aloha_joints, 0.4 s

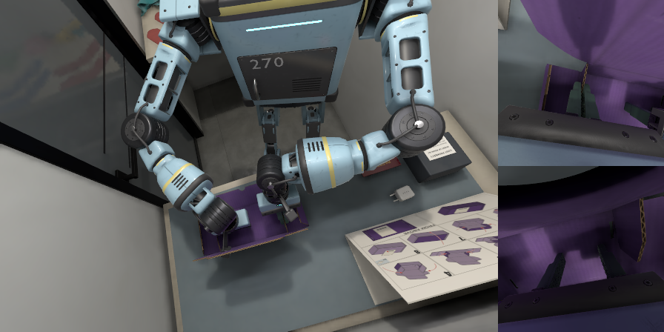R joints 80 28 -89 79 75 -79 34, 506 -162 27, 0 0 -100, 30 -95 0, 58. L joints 85 7 -96 87 54 -85 101, 481 -9 72, 38 11 -92, 29 -96 0, 3. Torso joints 513. Base. Camera 601 33 798, -37 -20 -91, -7 98 -19
[1.487, 0.121, -1.682, 1.518, 0.942, -1.491, 1.768, 0.03, 1.395, 0.489, -1.550, 1.374, 1.314, -1.381, 0.596, 0.52, 0.513, 0.000, 0.000, 0.000]

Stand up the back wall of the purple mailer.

[1.479, 0.114, -1.696, 1.522, 0.921, -1.486, 1.780, 0.04, 1.382, 0.489, -1.554, 1.356, 1.309, -1.361, 0.586, 0.52, 0.511, 0.000, 0.000, 0.000]
